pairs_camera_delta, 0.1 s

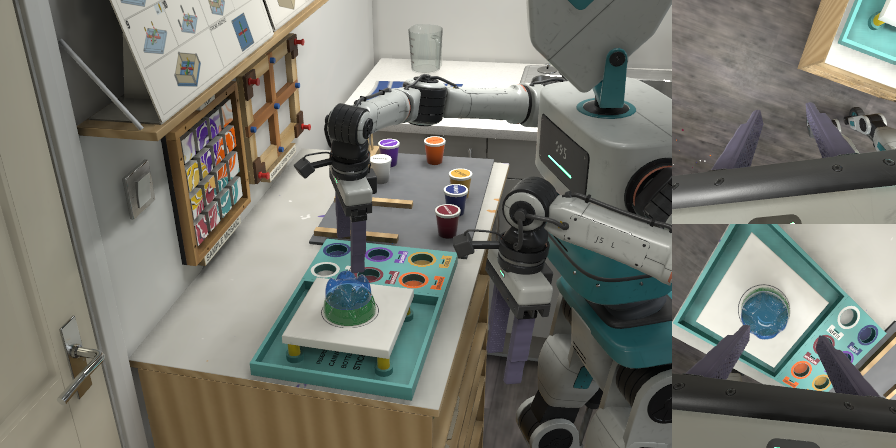R 26 44 1509, 1 81 59, -23 -57 79, 98. L 250 201 1218, -4 88 47, -17 -47 87, 64. Base. Camera 953, -6 -87 -48

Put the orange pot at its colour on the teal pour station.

R: position x=+14 y=-23 z=+40 rotation rx=-0.2 ry=+0.2 rz=-0.3 grip=-29 | L: position x=+0 y=+0 z=+1 rotation rx=-0.1 ry=+0.0 rz=+0.0 | base forward=+0 left=+0 turn_left=+0.0
